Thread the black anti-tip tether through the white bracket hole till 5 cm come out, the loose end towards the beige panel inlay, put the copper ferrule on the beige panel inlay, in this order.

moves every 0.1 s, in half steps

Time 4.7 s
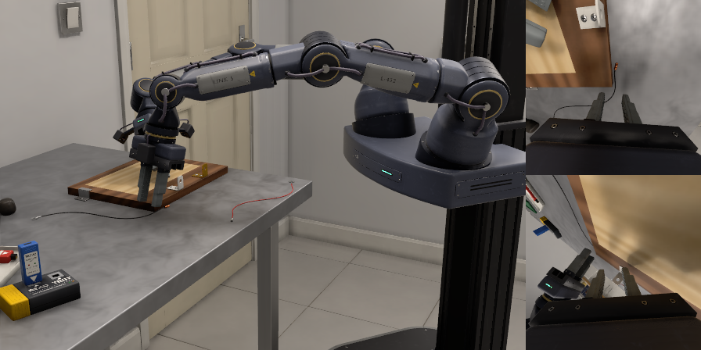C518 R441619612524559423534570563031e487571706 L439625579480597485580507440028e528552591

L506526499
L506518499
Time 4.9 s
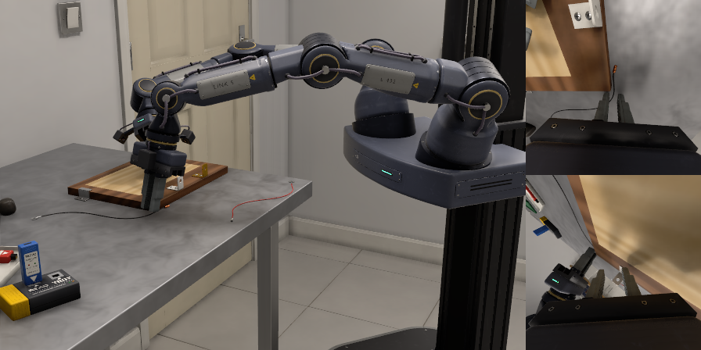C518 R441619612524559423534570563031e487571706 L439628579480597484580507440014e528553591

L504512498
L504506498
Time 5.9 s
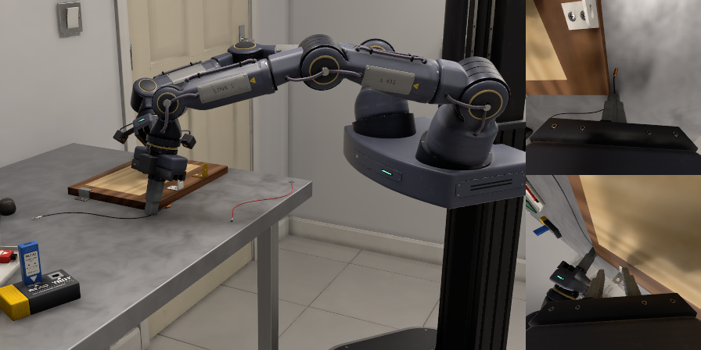C518 R441619612524559423534570563031e487571706 L439630579480597484580506440000e528554591

hold
hold
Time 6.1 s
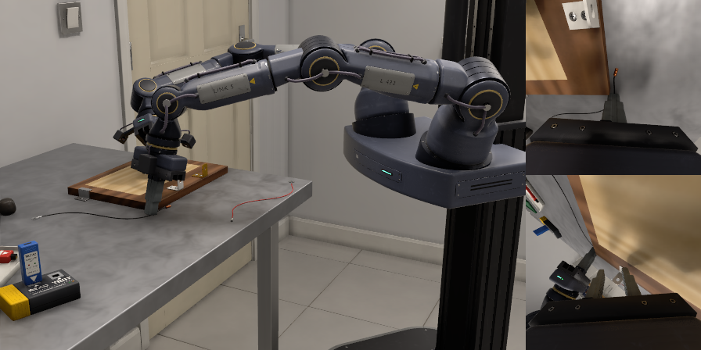C518 R441619612524559423534570563031e487571706 L439630579480597484580507440000e527554591

hold
hold
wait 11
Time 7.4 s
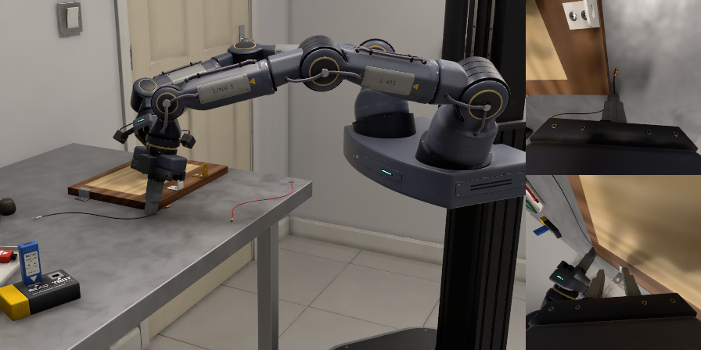C518 R441619612524559423534570563031e487571706 L439630579480597484580507440000e527554591

hold
hold
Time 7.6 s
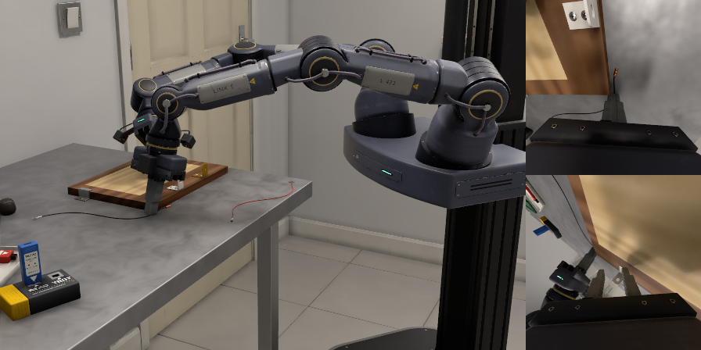C518 R441619612524559423534570563031e487571706 L439630579480597484580507440000e527554591

L506494497500496500500
L511488495500494500500
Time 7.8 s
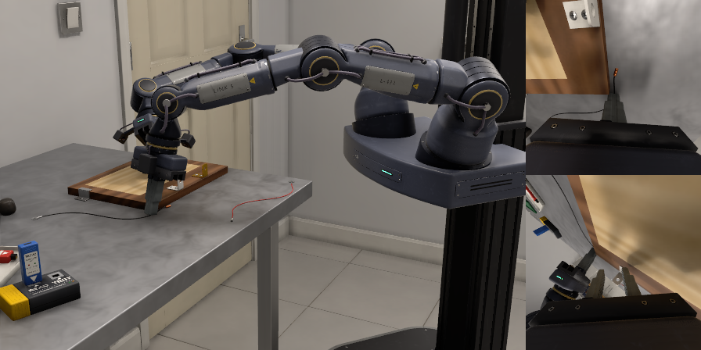C518 R441619612524559423534570563031e487571706 L440630579481597484581506442000e528554591

L517480492500488500500
L525474491500482500500
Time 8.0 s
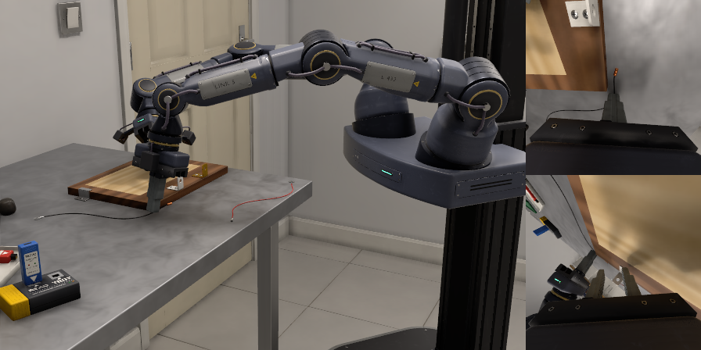C518 R441619612524559423534570563031e487571706 L441628578482597483584506446000e528551591

L529476491500472498500
L533480495500462496500
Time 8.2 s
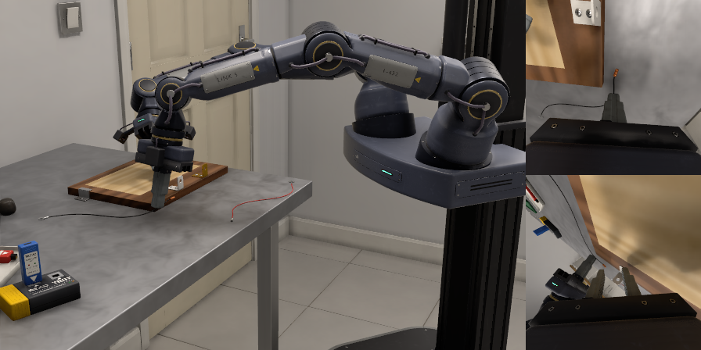C518 R441619612524559423534570563031e487571706 L444626577484597481589506455000e529547591

L536490504500452496500
L538494506500444496500
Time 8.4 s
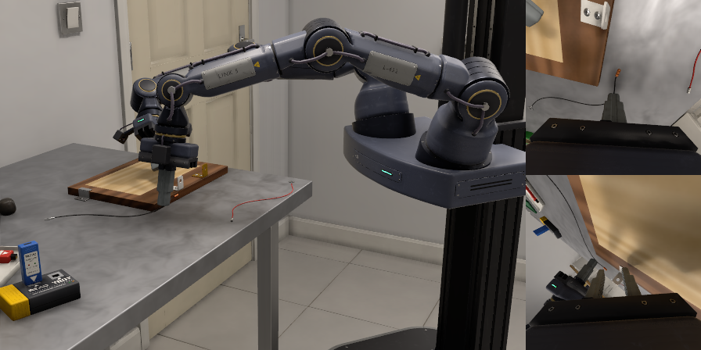C518 R441619612524559423534570563031e487571706 L448625578489597479596505472000e530545592

L541496510503442494500
L541496512503442494500
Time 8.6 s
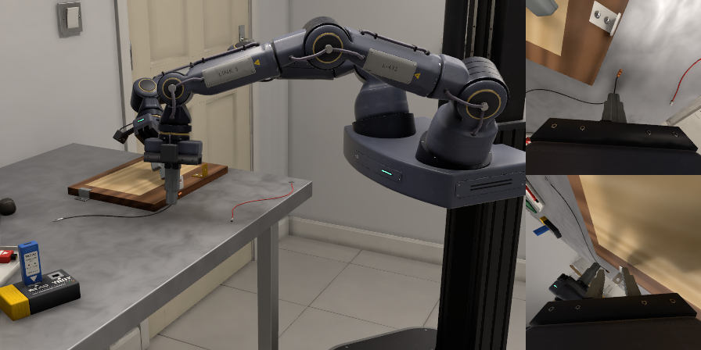C518 R441619612524559423534570563031e487571706 L451624579496598478600503493000e530545594

L541496514503442494500
L540496520502442496500
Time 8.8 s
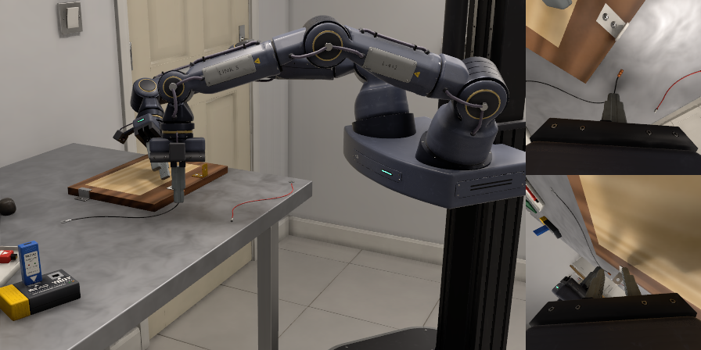C518 R441619612524559423534570563031e487571706 L455624581502598479599501515000e530544596

L540496522504440496500
L538496524504442496500
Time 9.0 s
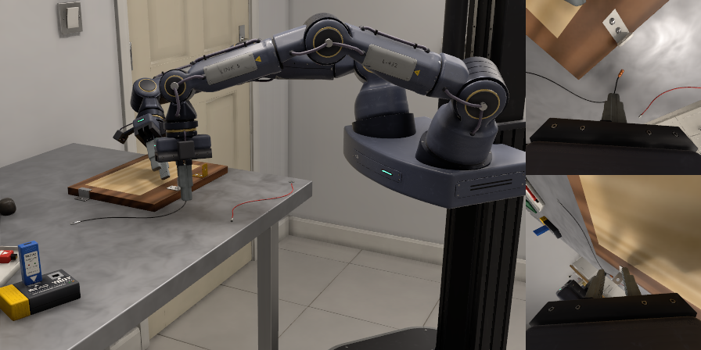C518 R441619612524559423534570563031e487571706 L459624583507598481593500535000e530543597

L537496528504442496500
L537496532504442496500
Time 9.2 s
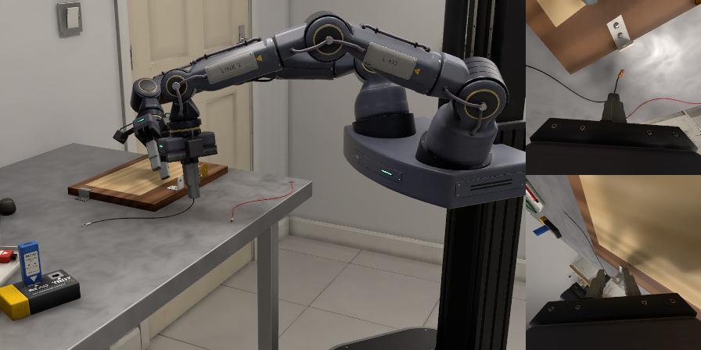C518 R441619612524559423534570563031e487571706 L462624586512598484584498554000e530542598

L533496532506442499500
L532496536506440499500
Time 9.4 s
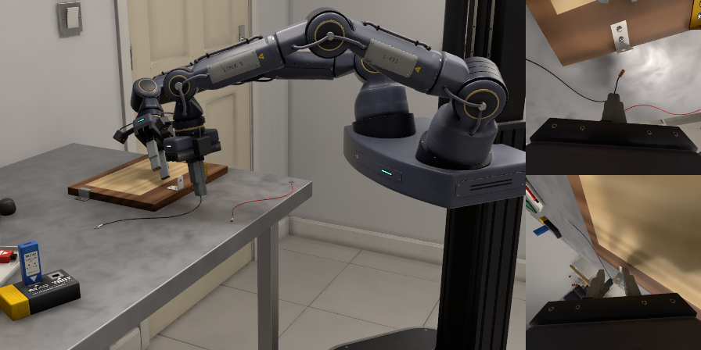C518 R441619612524559423534570563031e487571706 L466623590515598490570497571000e531540598

L528496537504444498500
L522496537504450498500
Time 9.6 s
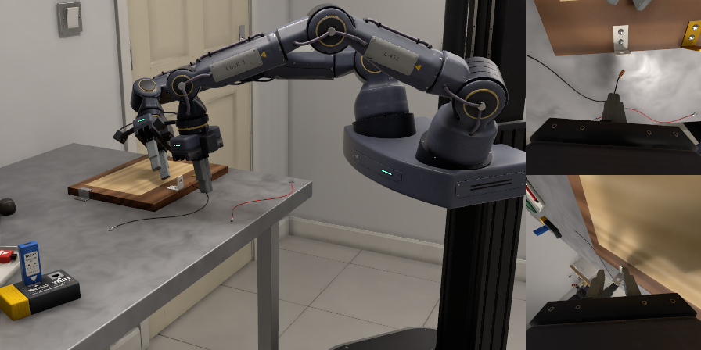C518 R441619612524559423534570563031e487571706 L468623594518598494555495583000e532538599

L511494531504462498500
L501494524504474500500
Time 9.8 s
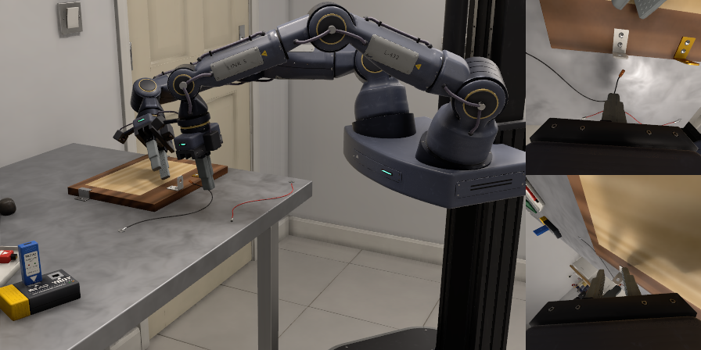C518 R441619612524559423534570563031e487571706 L469623597518598498544494590000e532537600

L496498518
L495498510500496500500
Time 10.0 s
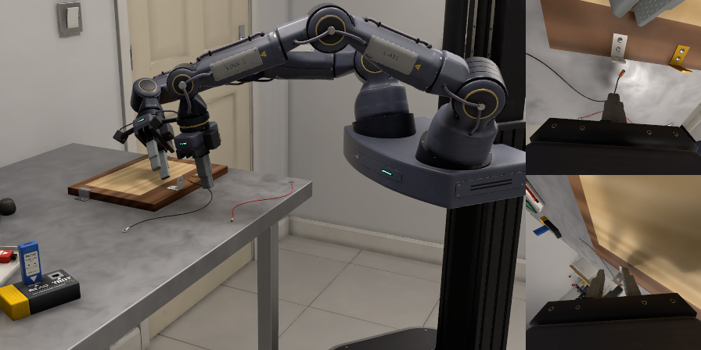C518 R441619612524559423534570563031e487571706 L468623599518598499541493591000e532538601

L496498504
hold
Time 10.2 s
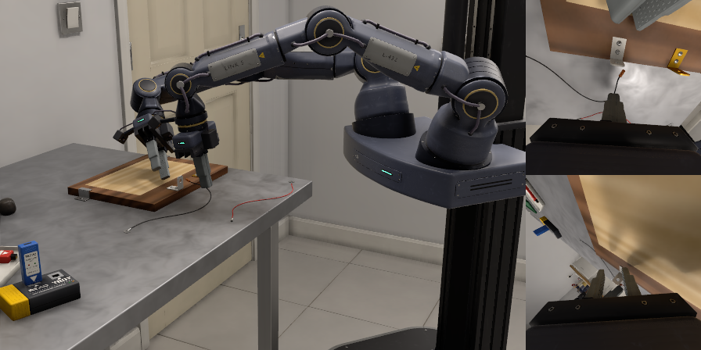C518 R441619612524559423534570563031e487571706 L467622599519598499541493591000e531539601

hold
hold
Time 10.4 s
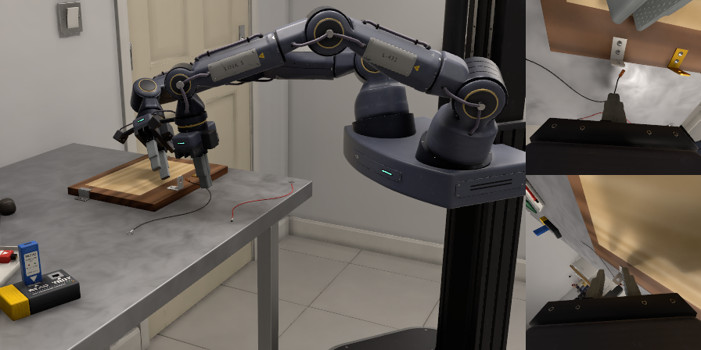C518 R441619612524559423534570563031e487571706 L467623599519598499541493591000e531539601

hold
hold
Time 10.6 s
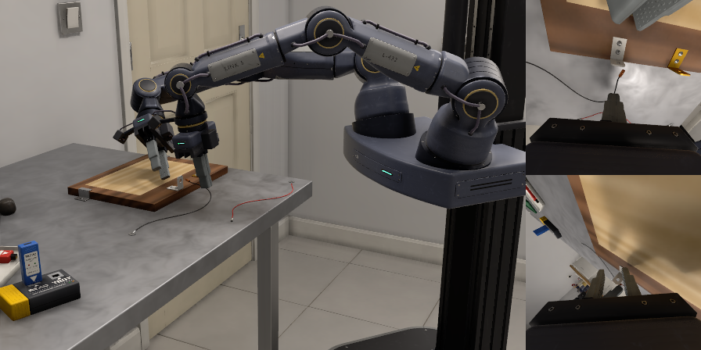C518 R441619612524559423534570563031e487571706 L467623599519598499541493591000e531539601

hold
hold
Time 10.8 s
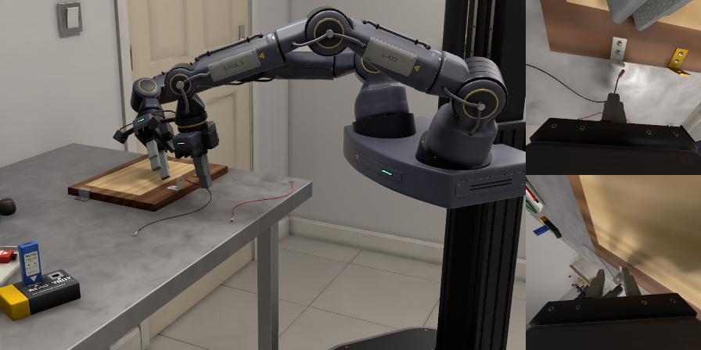C518 R441619612524559423534570563031e487571706 L467623599519598499541493591000e531539601

hold
hold
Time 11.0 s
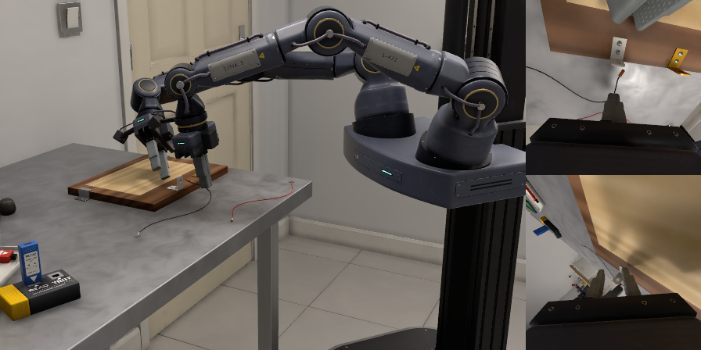C518 R441619612524559423534570563031e487571706 L467623599519598499541493591000e531539601

hold
hold
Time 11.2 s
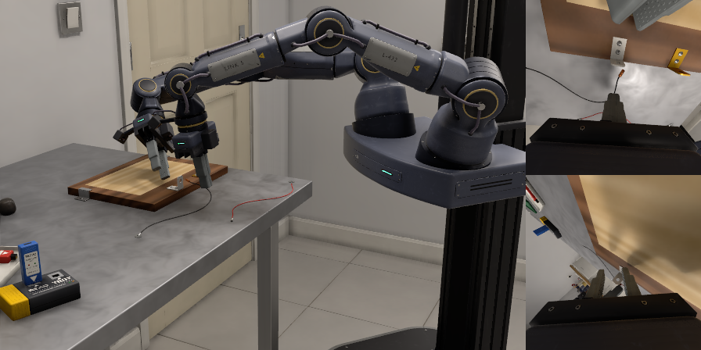C518 R441619612524559423534570563031e487571706 L467623599519598499541493591000e531539601

hold
hold
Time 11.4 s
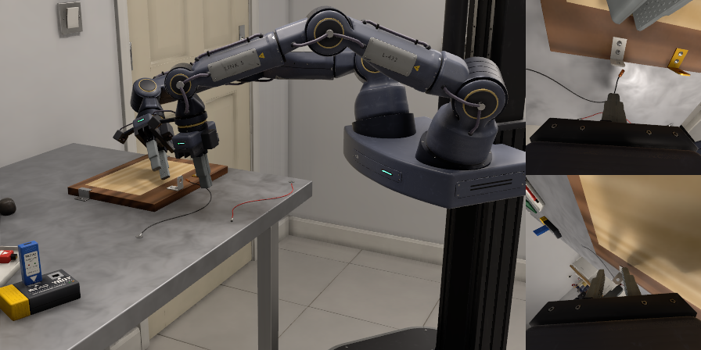C518 R441619612524559423534570563031e487571706 L467623599519598499541493591000e531539601

hold
hold
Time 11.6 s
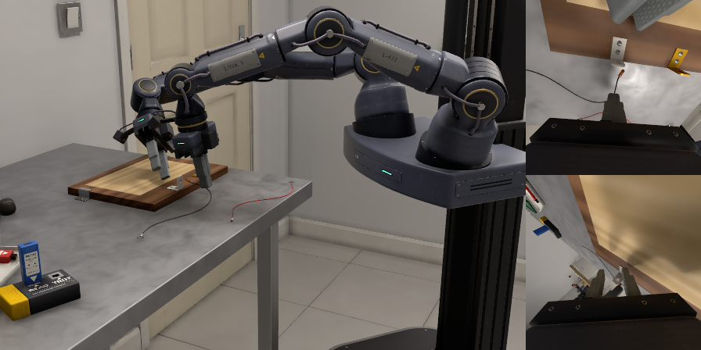C518 R441619612524559423534570563031e487571706 L467623599519598499541493591000e531539601

hold
hold
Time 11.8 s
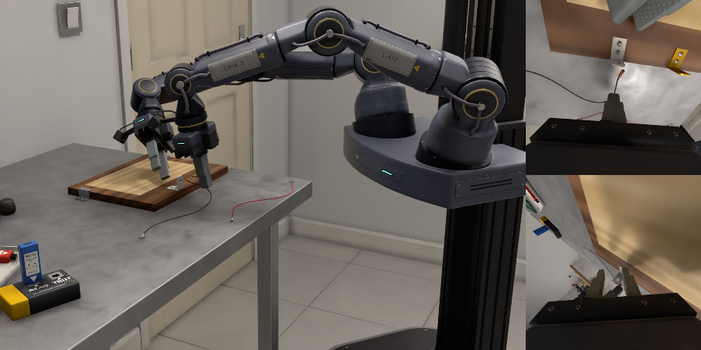C518 R441619612524559423534570563031e487571706 L467623599519598499541493591000e531539601

hold
hold
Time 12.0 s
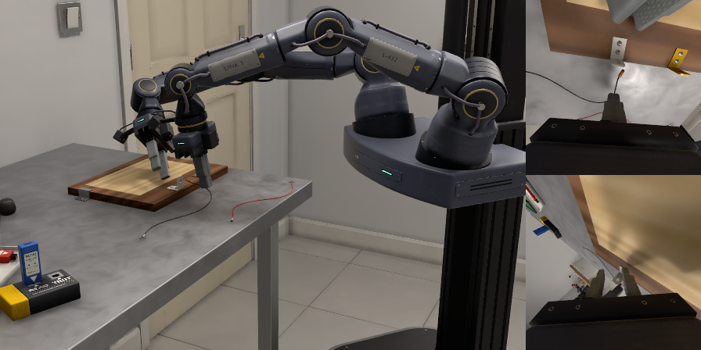C518 R441619612524559423534570563031e487571706 L467623599519598499541493591000e531539601

hold
hold
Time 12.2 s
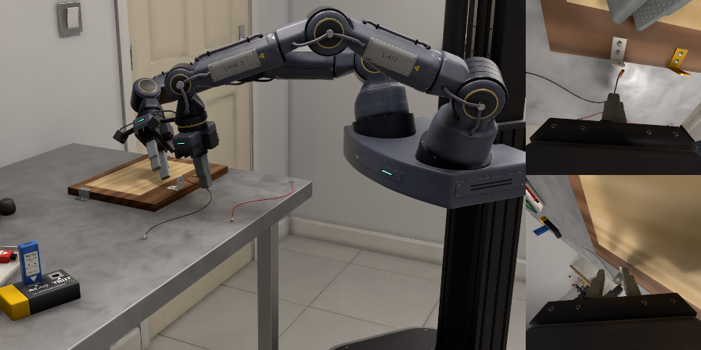C518 R441619612524559423534570563031e487571706 L467623599519598499541493591000e531539601

hold
hold
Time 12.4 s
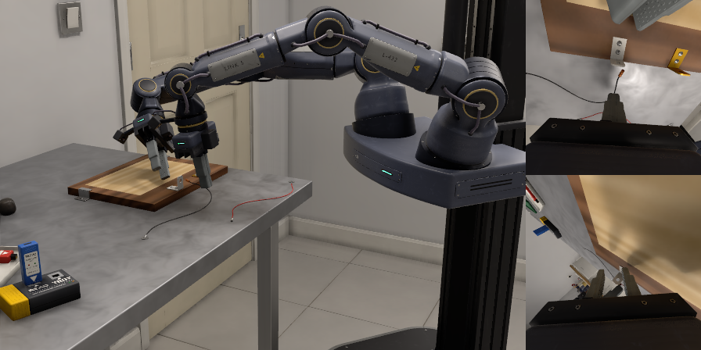C518 R441619612524559423534570563031e487571706 L467623599519598499541493591000e531539601

hold
L502498498500496500500
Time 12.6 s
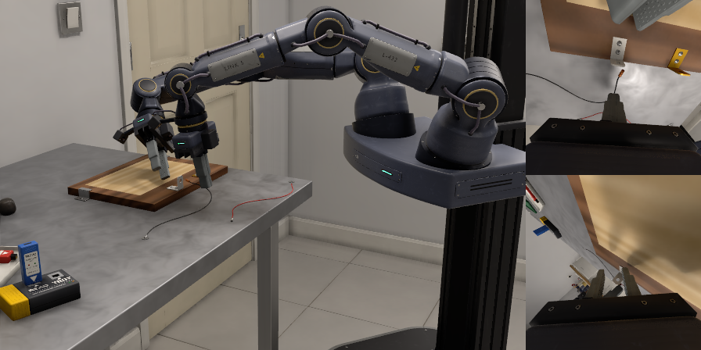C518 R441619612524559423534570563031e487571706 L467623599519598499541493591000e531539601

L502500498500492500500
L500500498500486500500
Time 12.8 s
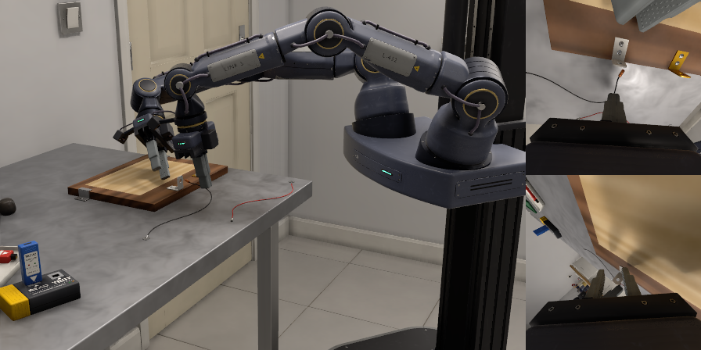C518 R441619612524559423534570563031e487571706 L467623599519598500537493593000e531540601

L500500498500482502500
L500500498500484502500
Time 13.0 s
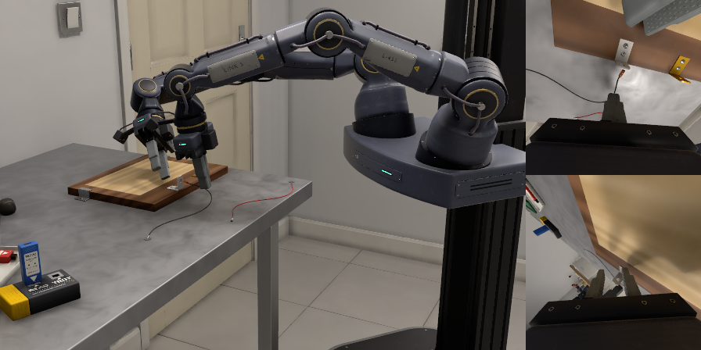C518 R441619612524559423534570563031e487571706 L467623599518598501531494595000e531540601

L500500498502488500500
hold
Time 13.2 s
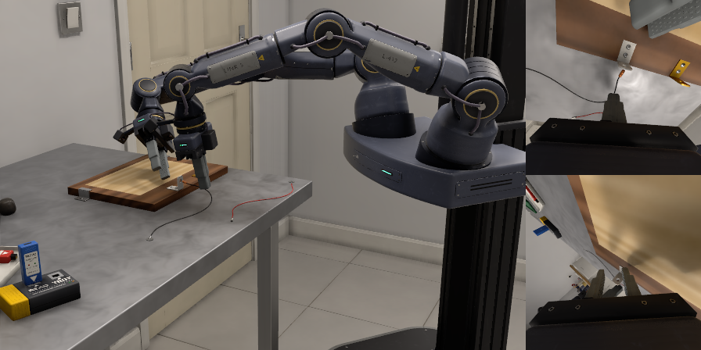C518 R441619612524559423534570563031e487571706 L466623599518598502527493596000e531540600

L502500500500498500500
L504498500
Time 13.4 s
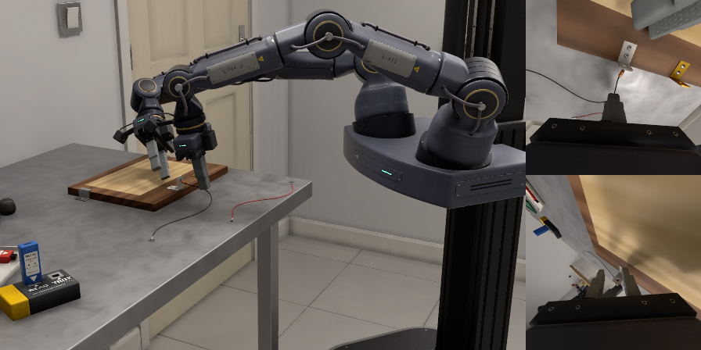C518 R441619612524559423534570563031e487571706 L466623599518598502527493596000e531541600

hold
hold
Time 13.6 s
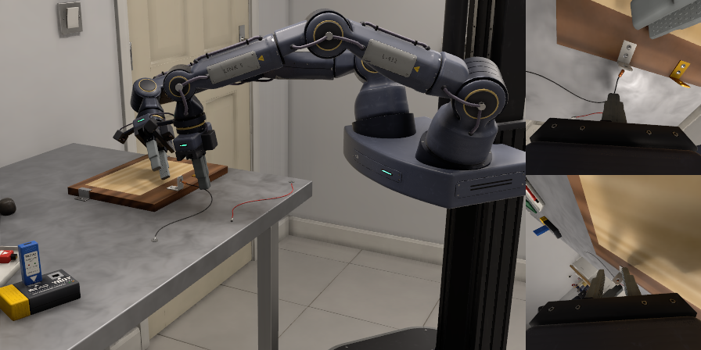C518 R441619612524559423534570563031e487571706 L466623599518598502527493596000e531541600

hold
hold
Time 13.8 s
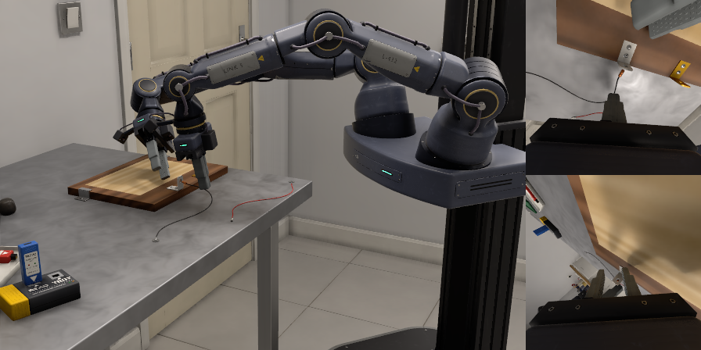C518 R441619612524559423534570563031e487571706 L466623599518598502527493596000e531541600

hold
R504498498500500500489
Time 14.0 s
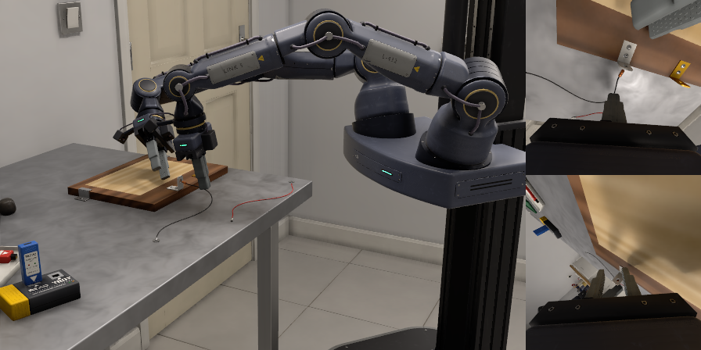C518 R441619612524559423534570563031e487571706 L466623599518598502527493596000e531541600

L502498500
R506498499 L500498500
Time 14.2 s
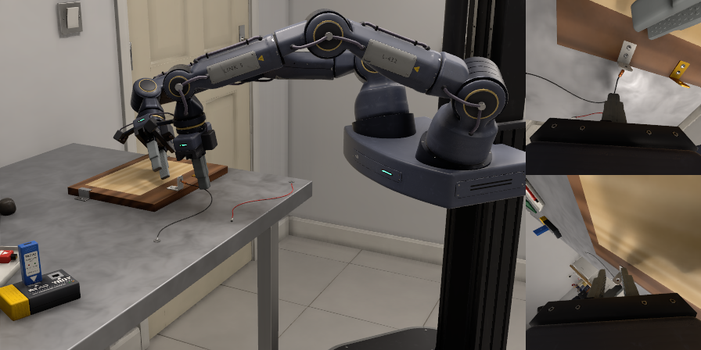C518 R441619612524559423534570563021e487571706 L466623599518598502527493596000e531541600

R508498497 L500498502
R513498495 L498498504
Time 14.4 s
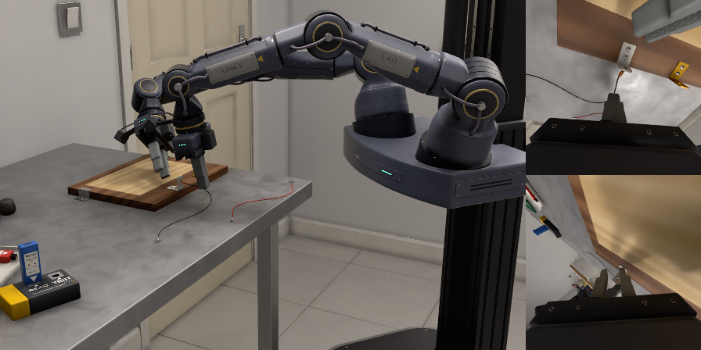C518 R442619611524559423534570563020e487571706 L466623599518598502527493596000e531541600

R515500493 L495496506
R513500493 L493496507
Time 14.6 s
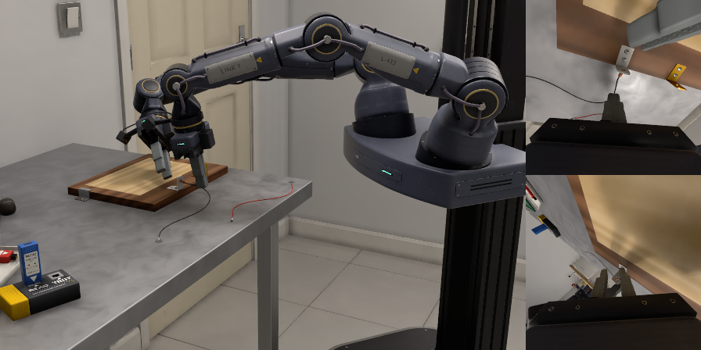C518 R443619611524559423534570563020e487571707 L465623600518598502527493596000e530542601

R513500495 L493496507
R513500495 L491496509
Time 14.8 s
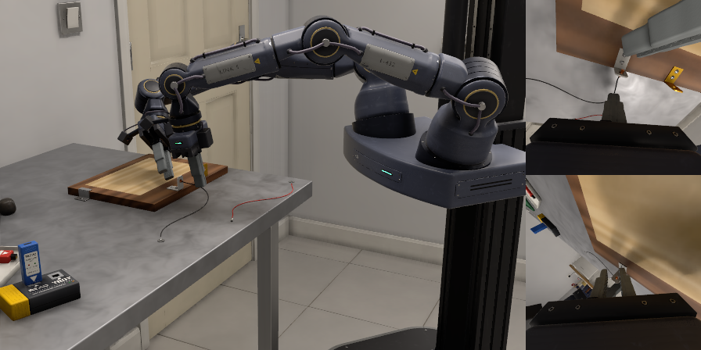C518 R444619610524559423534570563020e488571708 L464622601518598502527493596000e530544601

R511498495 L489496509
L491496509
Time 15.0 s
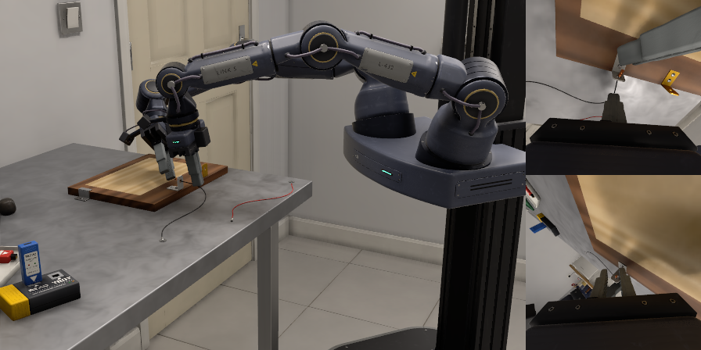C518 R445619610524559423534570563020e488570708 L462622602518598502527493596000e529547602

R504498498 L495496506
L498498504
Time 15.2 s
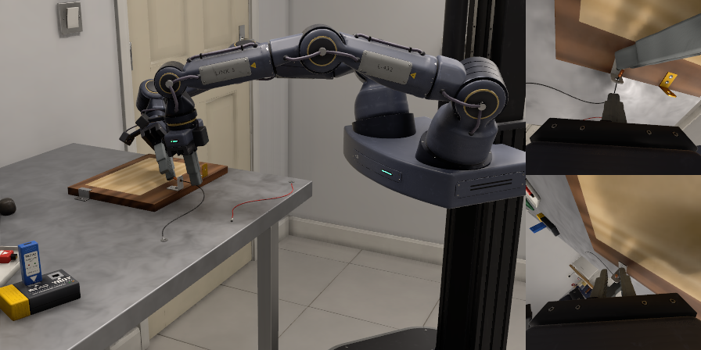C518 R445619610524559423534570563020e488570708 L461622603518598502527493596000e528548602

hold
hold
